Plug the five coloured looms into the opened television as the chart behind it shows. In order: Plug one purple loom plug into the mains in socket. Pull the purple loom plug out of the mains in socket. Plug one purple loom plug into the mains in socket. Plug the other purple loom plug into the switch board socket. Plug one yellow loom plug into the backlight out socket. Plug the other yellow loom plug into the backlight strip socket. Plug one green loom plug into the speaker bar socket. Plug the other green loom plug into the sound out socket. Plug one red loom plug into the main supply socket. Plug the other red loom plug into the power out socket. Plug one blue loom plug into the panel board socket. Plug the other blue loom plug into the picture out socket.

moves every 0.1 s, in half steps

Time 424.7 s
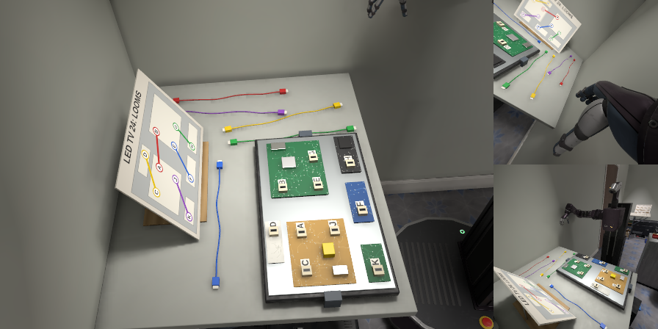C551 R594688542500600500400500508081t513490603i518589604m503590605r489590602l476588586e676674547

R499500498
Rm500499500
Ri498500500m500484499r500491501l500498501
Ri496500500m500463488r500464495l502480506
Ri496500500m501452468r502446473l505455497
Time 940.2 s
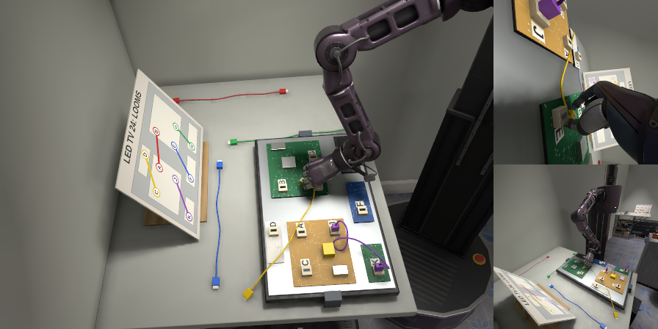C551 R527745430462585537419489442005t511527604i518551605m505537553r492534548l482534544e540651454

hold
hold
R502494499t507519493i498480491r500501499l500501499e498498512
R502488501501500498500e496494520
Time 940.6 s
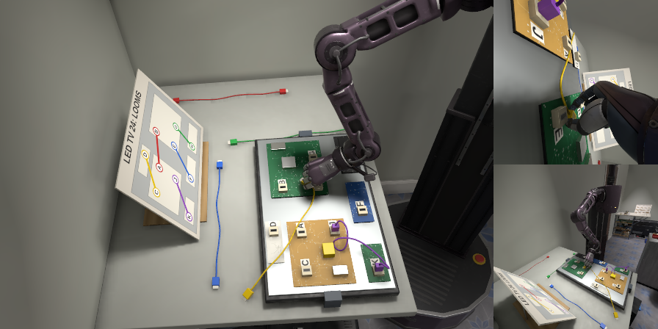C551 R527744430463585537419489442005t512527604i514551605m505538553r491535548l482535543e540651455

R499480502497502495500t508519493i499481492r500501499e493486529
R500472500493502489500t505520492i503483493r500501499e490478541
R500466500486502483500e487468557
R498464501484502478500t499519493e488462567
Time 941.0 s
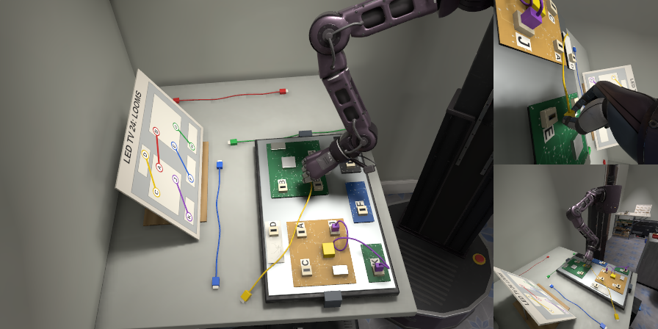C551 R527738430471590532417493444005t519527604i513551605m505538553r492536547l482535543e538647463

R497466503482504476500
R499472504484504478500t497518494i503481493
R500480500486502483500
R500488500493500489500
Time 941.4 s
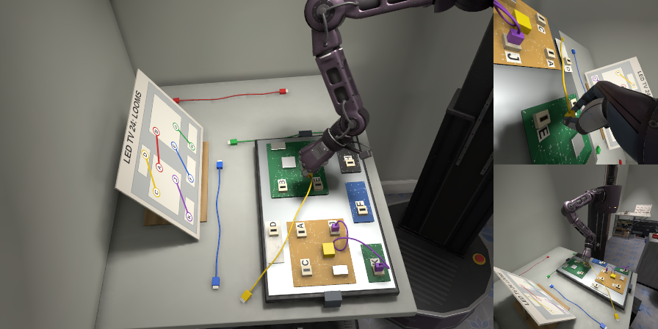C551 R527734430485596522416499446005t516527604i513552605m505538553r492536547l482535543e536640474

hold
R500498500498500499500
R502498501
Rt499518493i504480492
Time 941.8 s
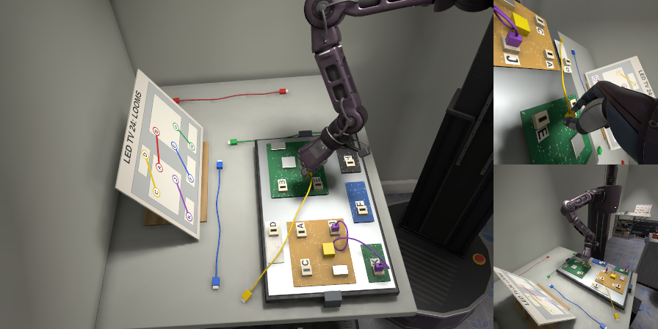C551 R526733430486597521416500446005t516527605i513552606m505538553r492536547l482535543e536639475

hold
R502500499
hold
hold
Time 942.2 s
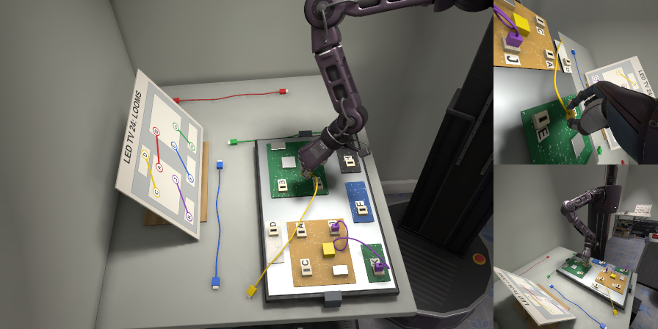C551 R527733430486597521416500446003t509529604i521551606m505538553r492536547l482535543e536639475

Rt507517494i496480491
hold
Rt510517494
Ri503482493
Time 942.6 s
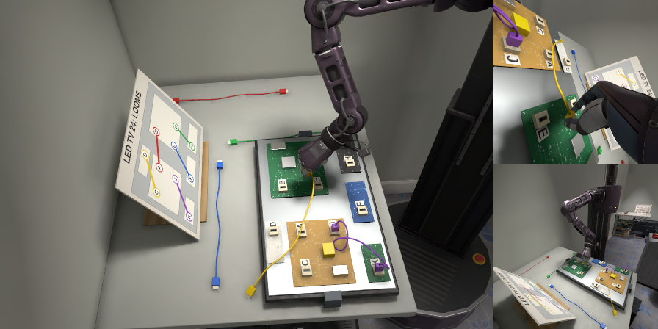C551 R527733430486597521416500446006t515526605i513551605m505538553r492536547l482535543e536639475

hold
Rt500520493
hold
hold
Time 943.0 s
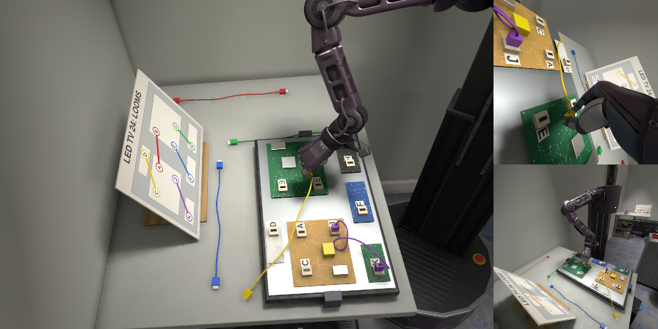C551 R527733430486597521416500446005t517527605i513551605m505538553r492536547l482535543e536639475

Rt498519493i504481492
R501496498t497518494i503482493
R500492500499500496500t497517494i502483493
R500484500498500493500t501516495
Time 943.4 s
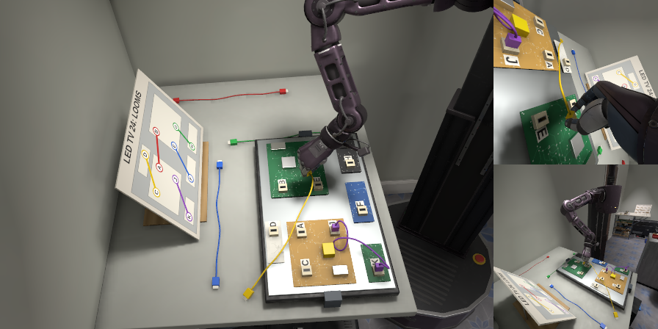C551 R526732430488597521416501446006t512526605i513551605m505538553r492536547l482535543e536639476

R498472499495502488500i503484494
R496458499491502481500
R494444500487502475500i502485494
R491432502483504474500t502516495i502485494
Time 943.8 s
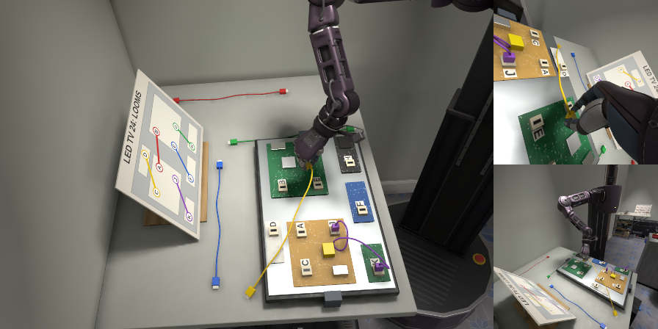C551 R525723430502599514416509447006t513526605i513551605m505538553r492536547l482535543e537632484

R489424501477508472500
R490422499473508473500
R490422497467510478500t501515495
R489424497466512481500
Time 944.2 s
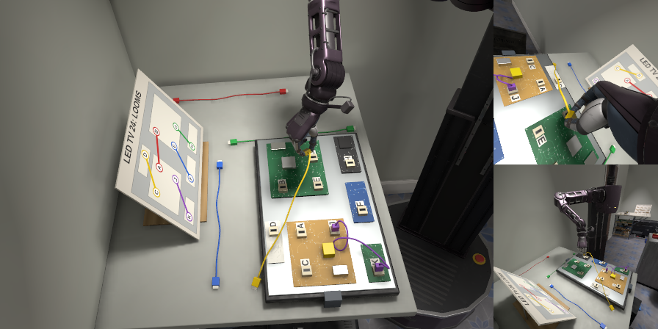C551 R524707429520598493414514450006t513526605i513551605m505538553r492536547l482535543e543625499

R490426499464512481500
R492430500462512482500
R494432500461512484500
R494432500461510484500e539492545
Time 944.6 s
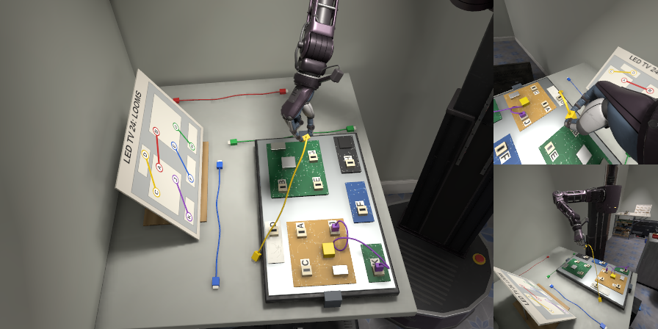C551 R522692429530589466412512454006t513526605i513551605m505538553r492536547l482535543e550622510

R496432501460510486500e537496543
R498430501460510488500e535496538
R501430502461510490500
R503430505464510493500
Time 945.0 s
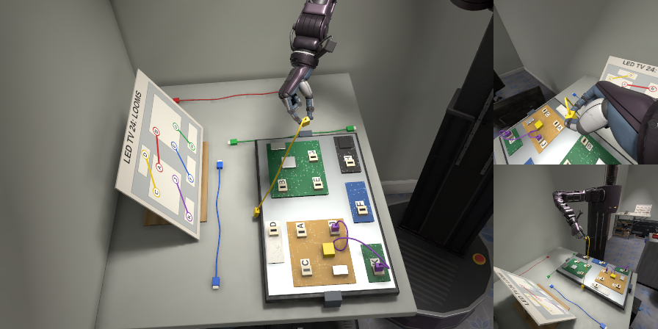C551 R521677429533573441410506458006t513526605i513551605m505538553r492536547l482535543e558621518

R505434506470510497500
R504442507475508499500
R505450510482506499500
R505458512488504498500
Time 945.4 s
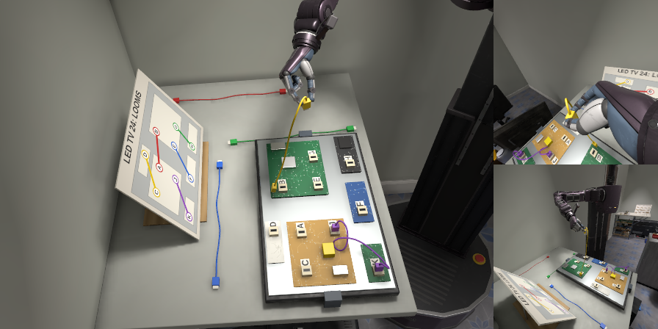C551 R521665431530563428407501462006t513526605i513551605m505538553r492536547l482535543e565621524

R504464514
R502468515
R502470515
R502472515
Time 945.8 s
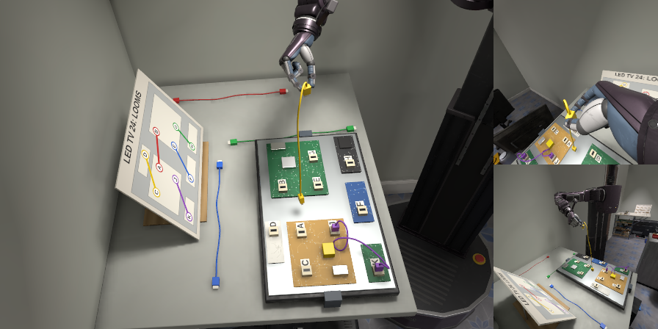C551 R521659435530562427407501462006t513526605i513551605m505538553r492536547l482535543e570622528

R502474515
R502474515t500515495
R500474515e516512509
R500476513
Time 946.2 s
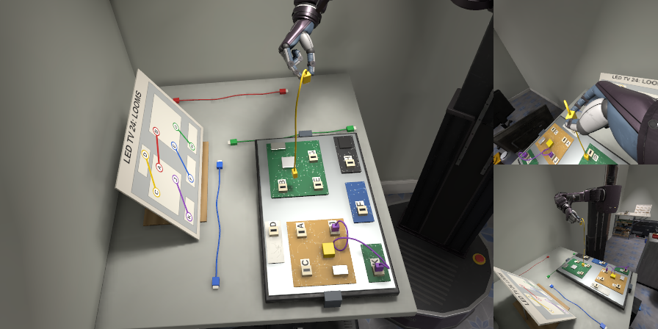C551 R521654439530562427407501462006t512526605i513551605m505538553r492536547l482535543e573623530

R501480511
R502484507
R501490502
R500494500
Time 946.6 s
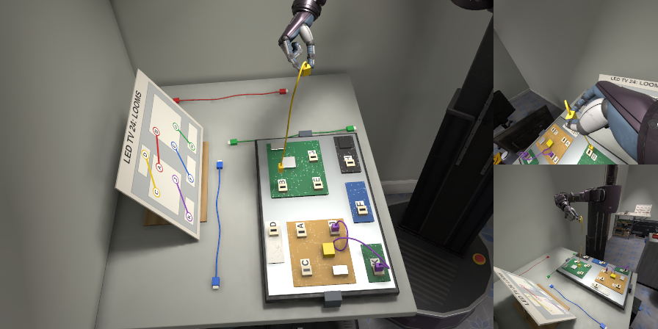C551 R521651440530562427407501462006t512526605i513551605m505538553r492536547l482535543e575624530

hold
hold
hold
hold
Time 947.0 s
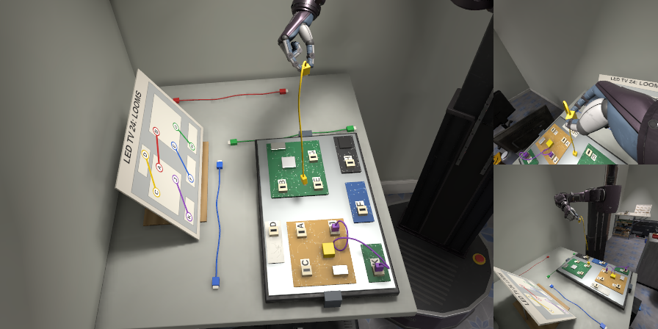C551 R521651441530562427407501462006t512526605i513551605m505538553r492536547l482535543e575624531

hold
hold
hold
R501500496
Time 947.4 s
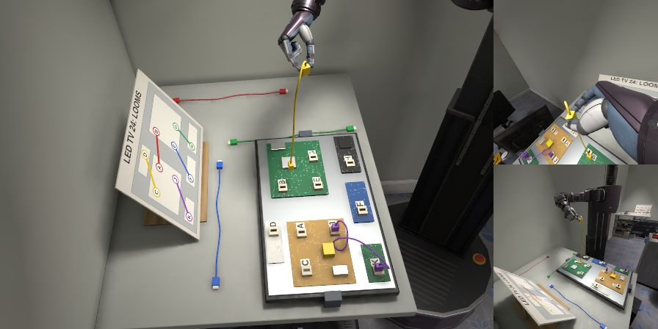C551 R521651441530562427407501462006t512526605i513551605m505538553r492536547l482535543e575624531

R500500494
hold
hold
hold
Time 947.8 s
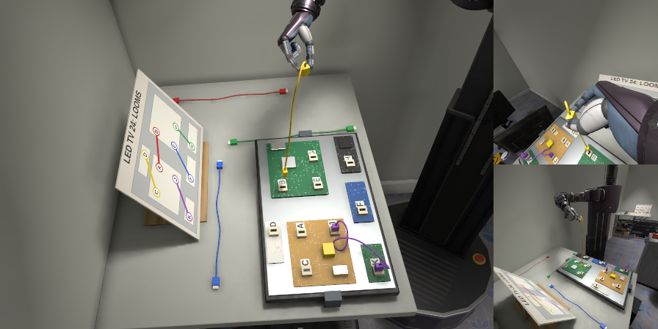C551 R521651440530562427407501462006t512526605i513551605m505538553r492536547l482535543e575624530

hold
hold
hold
hold
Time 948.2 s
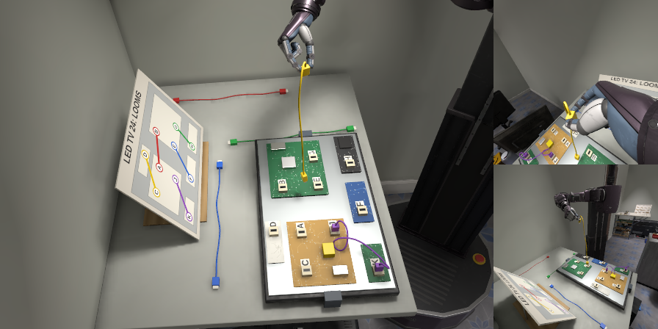C551 R521651440530562427407501462006t512526605i513551605m505538553r492536547l482535543e575624530

hold
hold
hold
hold
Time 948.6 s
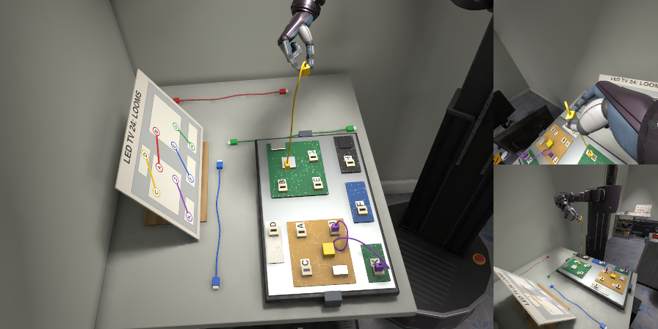C551 R521651440530562427407501462006t512526605i513551605m505538553r492536547l482535543e575624530

hold
hold
hold
hold
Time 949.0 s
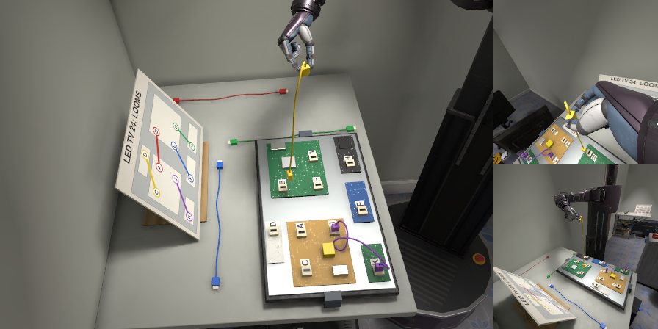C551 R521651440530562427407501462006t512526605i513551605m505538553r492536547l482535543e575624530

hold
hold
hold
hold
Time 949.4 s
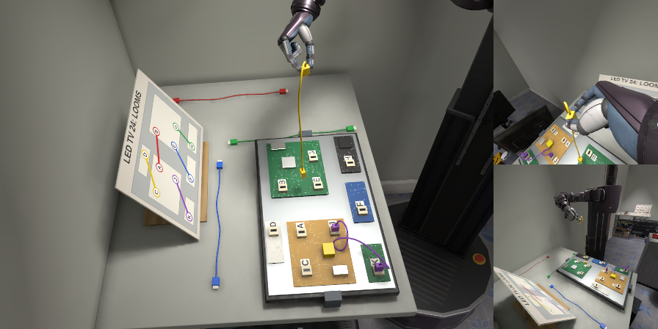C551 R521651440530562427407501462006t512526605i513551605m505538553r492536547l482535543e575624530

hold
hold
hold
hold
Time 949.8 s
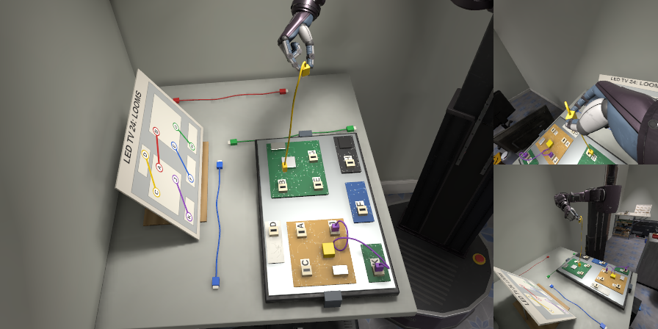C551 R521651440530562427407501462006t512526605i513551605m505538553r492536547l482535543e575624530

hold
hold
hold
hold
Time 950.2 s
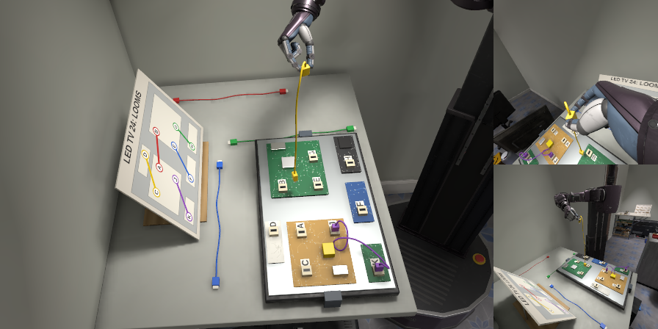C551 R521651440530562427407501462006t512526605i513551605m505538553r492536547l482535543e575624530

hold
hold
hold
hold
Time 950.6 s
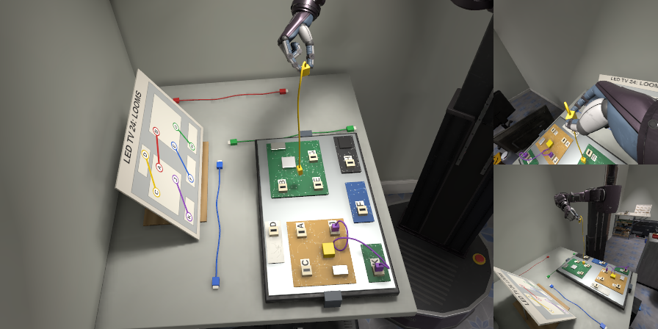C551 R521651440530562427407501462006t512526605i513551605m505538553r492536547l482535543e575624530

hold
hold
hold
hold
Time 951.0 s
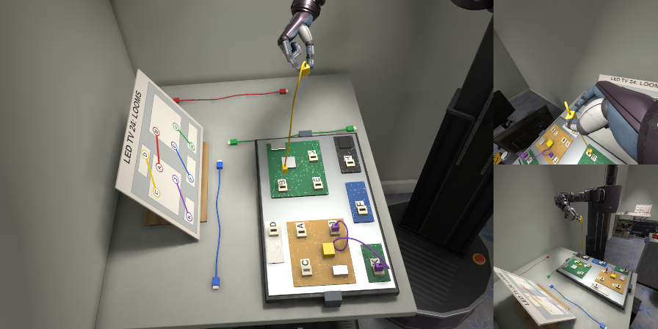C551 R521651440530562427407501462006t512526605i513551605m505538553r492536547l482535543e575624530

hold
hold
hold
hold
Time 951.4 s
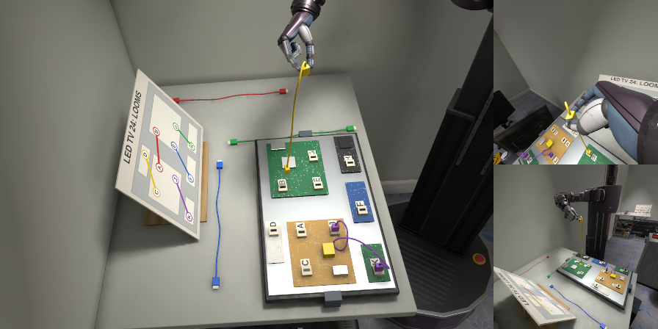C551 R521651440530562427407501462006t512526605i513551605m505538553r492536547l482535543e575624530

hold
hold
hold
hold
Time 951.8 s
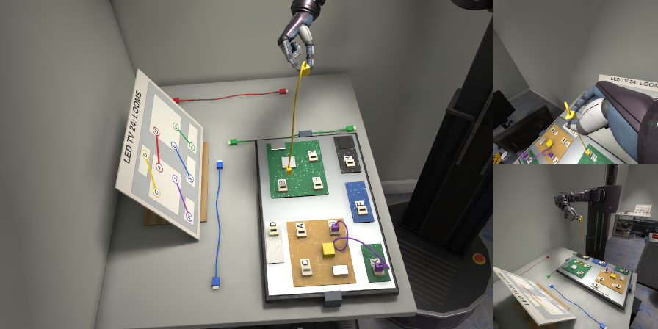C551 R521651440530562427407501462006t512526605i513551605m505538553r492536547l482535543e575624530

hold
hold
Rt503515495
hold
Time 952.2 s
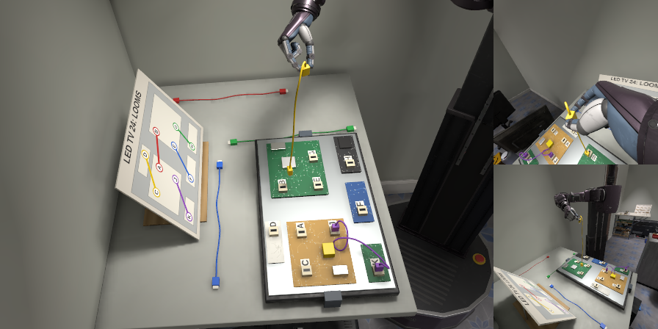C551 R521651440530562427407501462006t512526605i513551605m505538553r492536547l482535543e575624530

hold
hold
hold
hold
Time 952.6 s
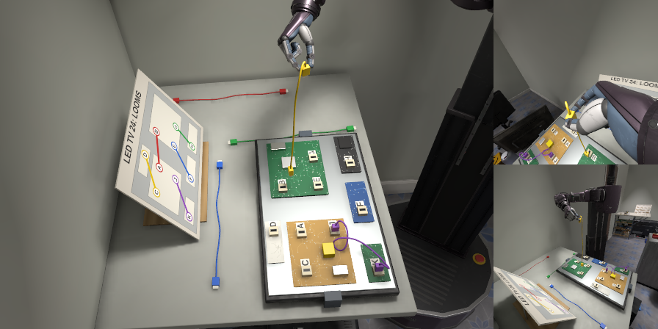C551 R521651440530562427407501462006t513526605i513551605m505538553r492536547l482535543e575624530

hold
hold
hold
R502500499501500502500
R504502501503502503500t501516495
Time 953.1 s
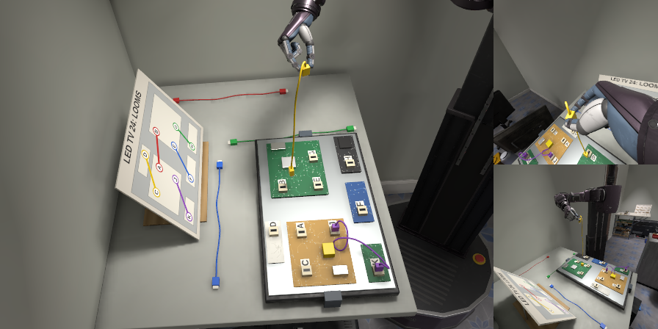C551 R521651440529562427407500462006t513526605i513551605m505538553r492536547l482535543e575624530

R505504506508502502500
R503506509510502503500
R505508512513504504500
R506508514515506505500
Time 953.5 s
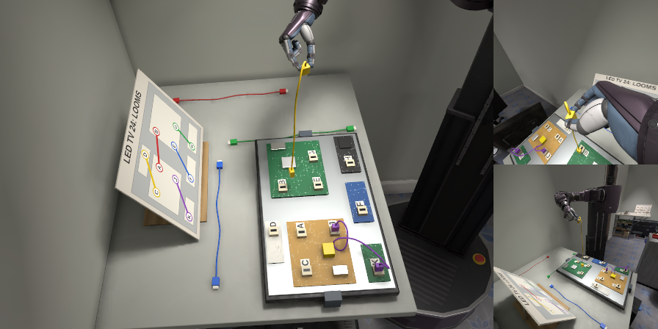C551 R521653443526568432406501465006t513526605i513551605m505538553r492536547l482535543e576621531

R506510514515506505500
R506510514515504507500
R506510514515504507500
R506510514515504507500
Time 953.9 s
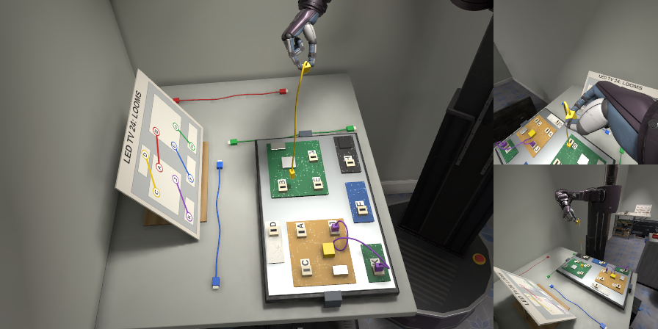C551 R522655447521576439405500468006t513526605i513551605m505538553r492536547l482535543e579616532

R506510514517506505500
R506510514515504505500
R504508514513504504500
R503508509511504505500
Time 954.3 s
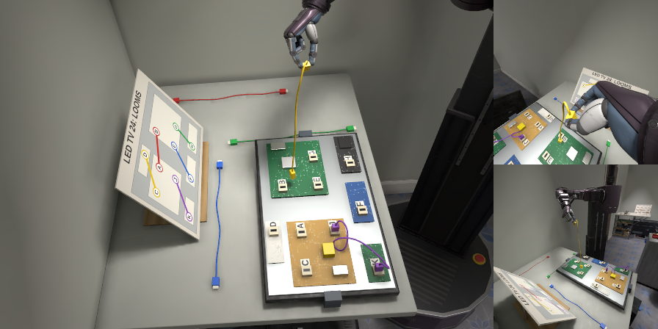C551 R523657451516583446404500471006t513526605i513551605m505538553r492536547l482535543e581613533

R505504506510504503500
R503504503506502502500
hold
hold
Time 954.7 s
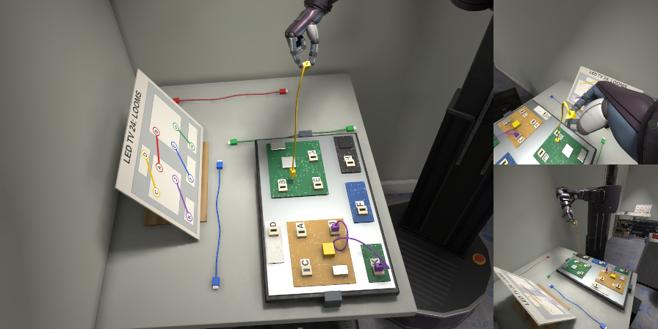C551 R523658452514585449404499472006t513526605i513551605m505538553r492536547l482535543e581612533

hold
hold
hold
hold
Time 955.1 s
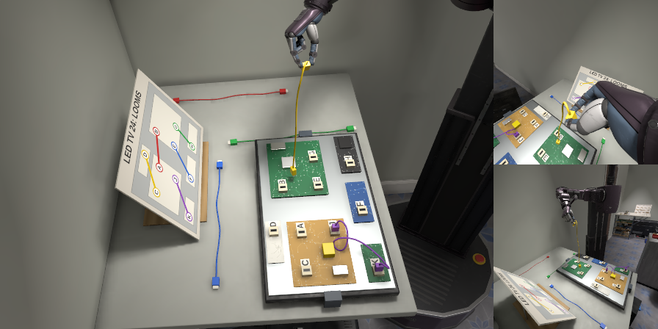C551 R523658452514585449404499472006t513526605i513551605m505538553r492536547l482535543e581612533

hold
hold
hold
hold
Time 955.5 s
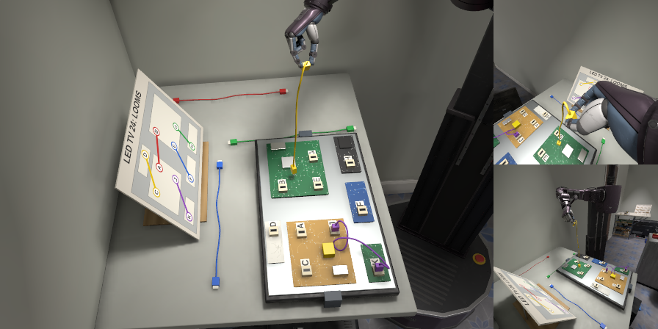C551 R523658452514585449404499472006t513526605i513551605m505538553r492536547l482535543e581612533

hold
Rt500515495
hold
hold
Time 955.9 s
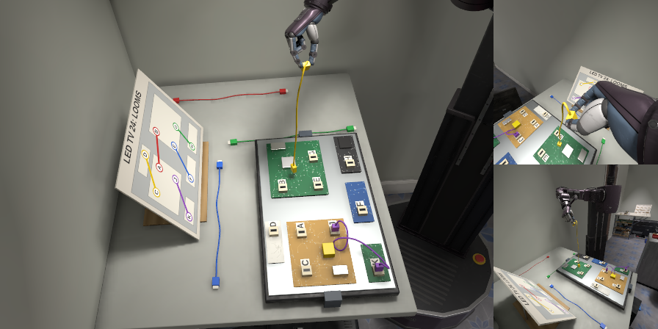C551 R523658452514585449404499472006t511526604i513551605m505538553r492536547l482535543e581612533

hold
hold
hold
hold
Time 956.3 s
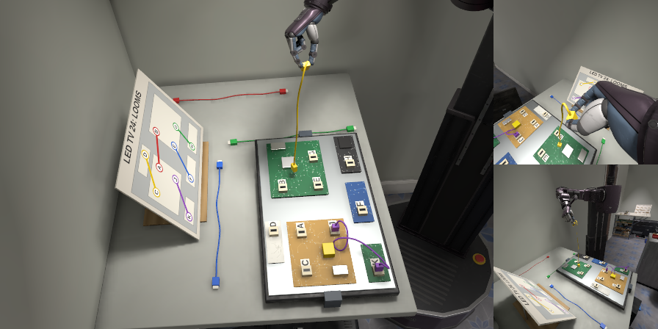C551 R523658452514585449404499472006t511526604i513551605m505538553r492536547l482535543e581612533

Rt503515495
hold
hold
hold
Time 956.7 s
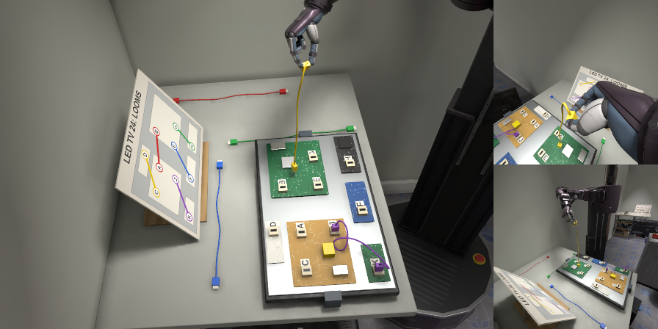C551 R523658452514585449404499472006t511526604i513551605m505538553r492536547l482535543e581612533

hold
hold
R501502496
R503504497
R505510497502498499500
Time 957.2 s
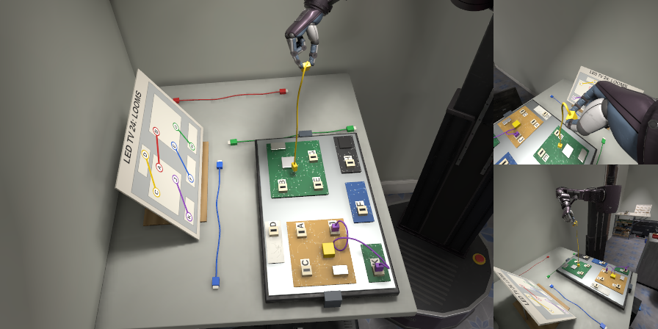C551 R523659452514585449404500472006t511526604i513551605m505538553r492536547l482535543e581612533

R509514497
R514520496506496493500
R518526495511494491500
R525530495515490486500t503516495i502486495
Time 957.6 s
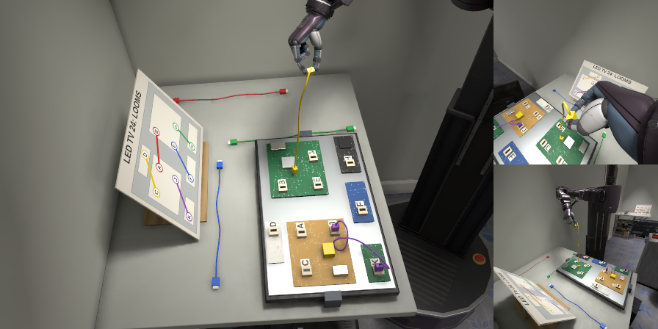C551 R526663452520586454405506469006t511526604i513551605m505538553r492536547l482535543e580611532

R531534493518488482500e475496486
R538538491523484478500e467498484
R541542487526482476500
R542544479525482478500
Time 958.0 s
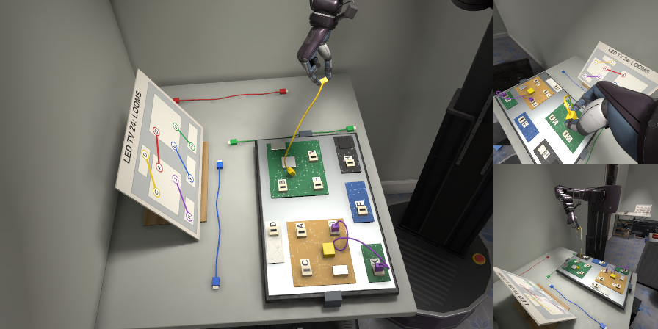C551 R534672452538588471411526461006t512526604i513551605m505538553r492536547l482535543e574610529

R540548470525482480500
R537550459523482486500
R530552449521484494500
R519550437516486503500
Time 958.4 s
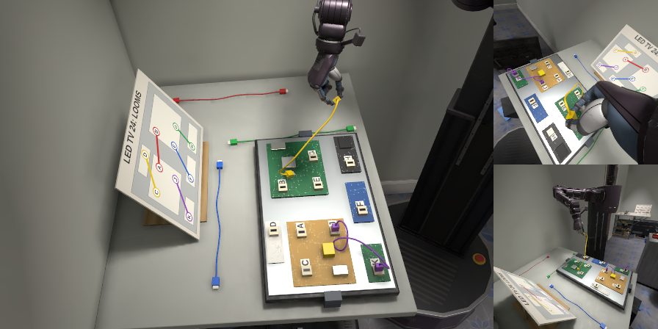C551 R542682444547588490419539456006t512526604i513551605m505538553r492536547l482535543e561611521

R511550430510488509500
R499548427502492513500
R488546428494496513500
R478546429486500511500
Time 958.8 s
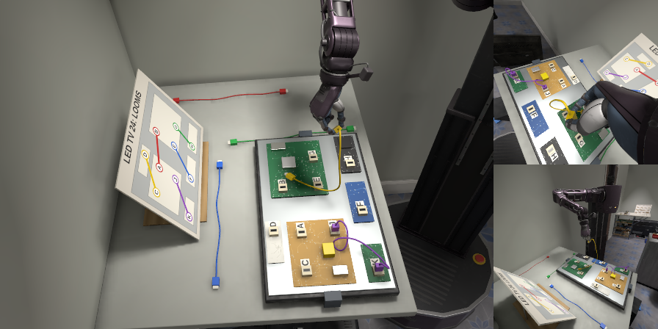C551 R540692429541591493419532452006t512526604i513551605m505538553r492536547l482535543e548619508

R472546435481502507500
R464546439475506501500
R459544444470510497500
R455544449468512495500
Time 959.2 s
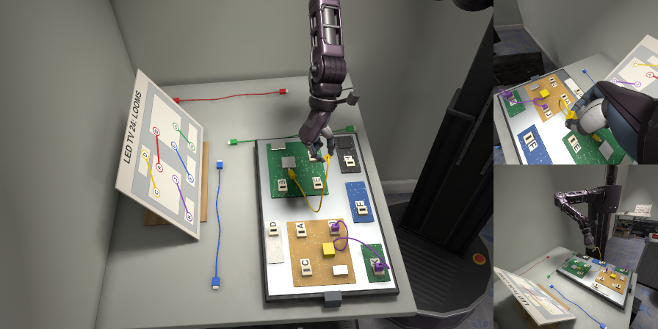C551 R532702416540588475416524451006t512526604i513551605m505538553r492536547l482535543e542625498

R452546452467514492500
R451546456465520492500
R450546460467522492500
R449546462470526495500
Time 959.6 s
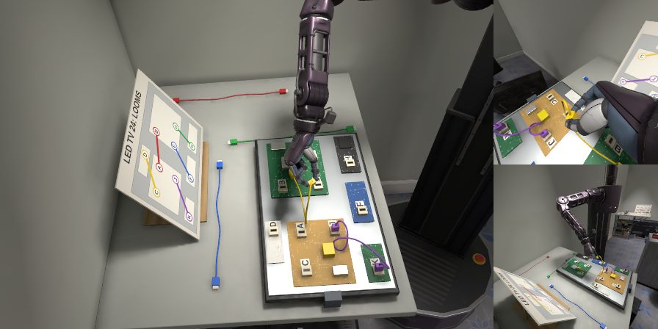C551 R523712406541577451412519457006t512526604i513551605m505538553r492536547l482535543e539632490

R448546465475528499500t504516495
R450546470478532504500
R449542476483536509500
R451542481486536512500
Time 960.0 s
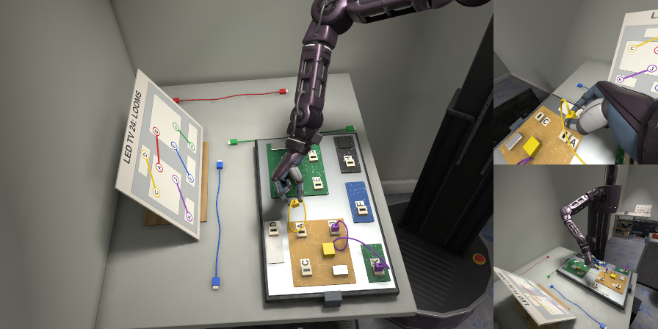C551 R512721399526569433404511475006t514526605i513551605m505538553r492536547l482535543e543650487

R455540482487534515500
R460540482491530516500
R463538485494526513500
R470536489497518510500t501516495
